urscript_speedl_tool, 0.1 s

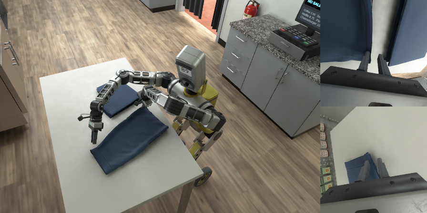R -354 1093 770, -9 77 -64, -51 51 69, 24. L -92 1092 1080, -24 92 32, -55 -40 73, 24. Base. Camera 1937, 2 72 70, 100 -3 0

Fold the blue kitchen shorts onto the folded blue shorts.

speedl(in_tool([0.027, 0.000, -0.093, -0.02, 0.01, -0.01]), a=5) # right
rq_move(200) # right
speedl(in_tool([0.007, 0.039, -0.083, 0.05, -0.01, 0.00]), a=5) # left
rq_move(199) # left
set_base([0.000, 0.000, 0.00])
